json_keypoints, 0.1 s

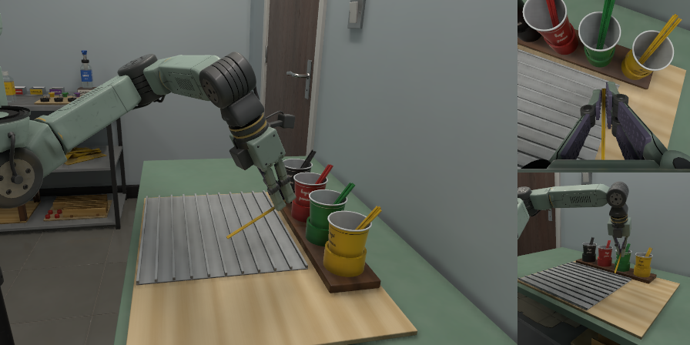R 729 -70 154, 44 12 -89, 34 -94 4, 7. Base. Camera 539 -736 455, 20 92 -35, 98 -20 4
{"arm": {"points": [676.8, -84.0, 260.9, 724.9, -57.3, 153.4, 733.9, -82.2, 154.5]}, "base": [0.0, 0.0, 0.000]}

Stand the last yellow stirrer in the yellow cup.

{"arm": {"points": [705.9, -102.2, 283.3, 772.2, -71.6, 187.1, 780.2, -98.5, 188.1]}, "base": [-0.1, 0.1, 0.000]}
